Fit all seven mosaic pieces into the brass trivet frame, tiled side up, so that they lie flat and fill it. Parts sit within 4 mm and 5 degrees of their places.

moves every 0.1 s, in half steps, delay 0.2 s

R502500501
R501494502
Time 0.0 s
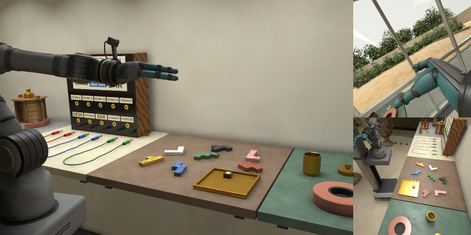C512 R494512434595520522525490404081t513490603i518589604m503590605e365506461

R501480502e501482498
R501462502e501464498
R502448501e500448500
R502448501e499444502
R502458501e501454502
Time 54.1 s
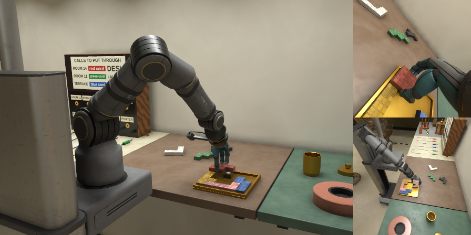C512 R535599514501600500550500587046t512509604i520567605m505568605e484504443

R499510502
R499508502t502522497i499489499m500489497
hold
hold
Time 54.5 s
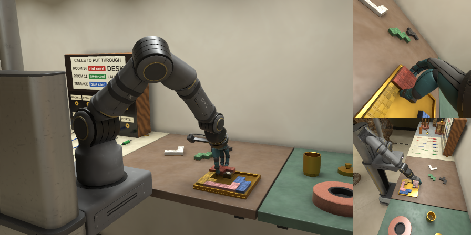C512 R535601514501600500550500587046t512509604i520567605m505567605e485504444

R500500500
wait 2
Rt501511499i500495499m500495499
Rt500499500i500499500m500499500
Ri500501500m500501500
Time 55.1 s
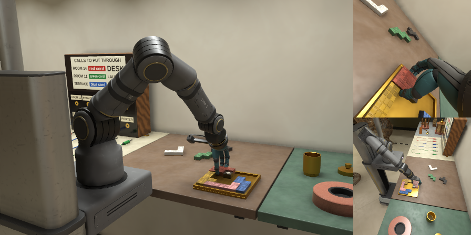C512 R535601514501600500550500587047t513508605i520568605m505568605e485504444

Rt500499500i500502500m500502500
Rt500499500i500502500m500502500
Rt500498500i500503500m500503500
Rt500496500i500505500m500505500
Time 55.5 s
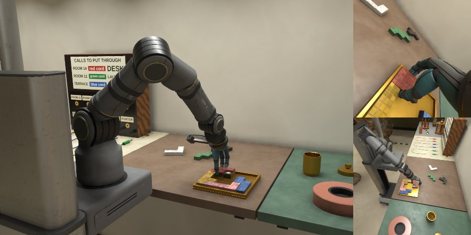C512 R535601514501600500550500587051t512506605i520569605m505570605e485504444

Rt500498500m500504500
hold
hold
Rt500501500
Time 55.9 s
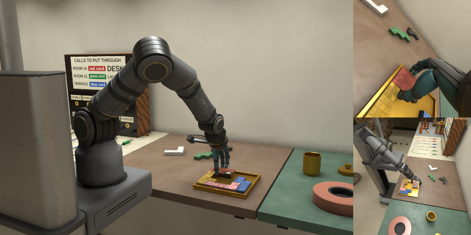C512 R535601514501600500550500587057t512504605i520574605m505574605e485504444

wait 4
R501500502
hold
hold
hold
R499490502
R499478502
R499464504
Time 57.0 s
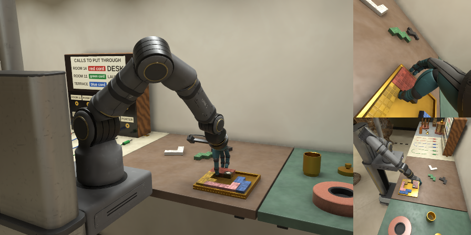C512 R535601514501600500550500587057t512504605i520574605m505574605e485504444

R496456507500502500500t500502500i500498500m500497500
R489460522503510497500t500508500i500495500m500495500
R479472536508518494500t500504500m500495500
R469488556511528491500t500504500i500495500m500495500
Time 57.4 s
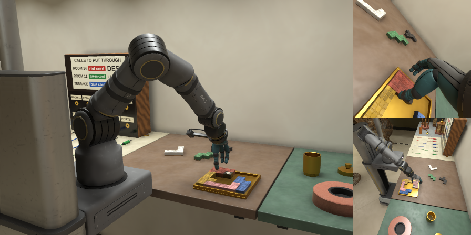C512 R535595515502600500551499586053t512507605i520572605m505572605e482501444

R462498566515534490500t500504500i500495500m500495500
R461498576518538489500i500495500
R462492581520540487500t501500500i500499500m500499500
R462490581518542489500t500505499i500497499m500497499
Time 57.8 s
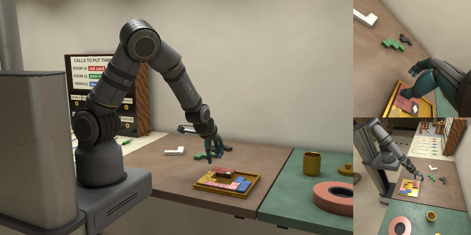C512 R529594525507600506565491576041t512512605i520566605m505566605e474491465

R462492581515542492500t500501500i500499500m500499500e459494584
R460498580513542498500t500505500i500497500m500497500
R458502581510542501500t500499500i500501500m500501500
R456502581509542505500t500499500i500501500m500501500
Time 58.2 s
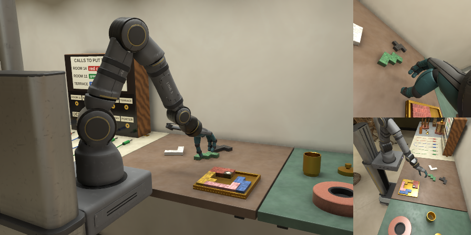C512 R523592539515598514580480557037t513515604i520564605m505564605e467488481

R458502581507542506500
R458500581504542509500
R458502581500542513500
R457500583496542515500
